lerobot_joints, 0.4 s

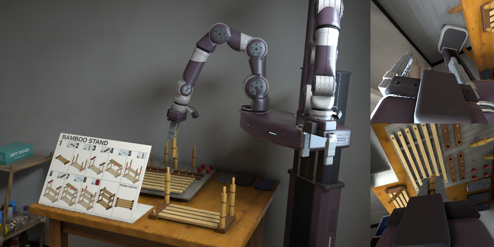R joints 30 4 54 99 -23 13 43, 350 -381 248, 12 -17 -98, -78 -62 1, 19. L joints 51 0 14 143 0 22 -51, 193 353 332, 1 1 -100, 1 -100 -1, 94. Torso joints 846. Base. Camera 1201 1410 695, -44 -87 -19, -89 44 5
{"right_j1.pos": 30.4, "right_j2.pos": 4.2, "right_j3.pos": 54.0, "right_j4.pos": 98.5, "right_j5.pos": -23.1, "right_j6.pos": 13.1, "right_j7.pos": 43.1, "right_grip.pos": 20, "left_j1.pos": 51.1, "left_j2.pos": 0.2, "left_j3.pos": 14.3, "left_j4.pos": 143.1, "left_j5.pos": 0.0, "left_j6.pos": 21.8, "left_j7.pos": -50.7, "left_grip.pos": 100, "t1.pos": 845.8, "forward.pos": 0.0, "left.pos": 0.0, "turn_left.pos": 0.0}

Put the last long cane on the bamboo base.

{"right_j1.pos": 14.6, "right_j2.pos": 10.2, "right_j3.pos": 49.6, "right_j4.pos": 92.6, "right_j5.pos": -18.0, "right_j6.pos": 18.1, "right_j7.pos": 44.4, "right_grip.pos": 0, "left_j1.pos": 51.2, "left_j2.pos": 0.2, "left_j3.pos": 14.3, "left_j4.pos": 143.0, "left_j5.pos": 0.2, "left_j6.pos": 21.9, "left_j7.pos": -50.9, "left_grip.pos": 100, "t1.pos": 845.8, "forward.pos": -0.1, "left.pos": 0.0, "turn_left.pos": 0.0}
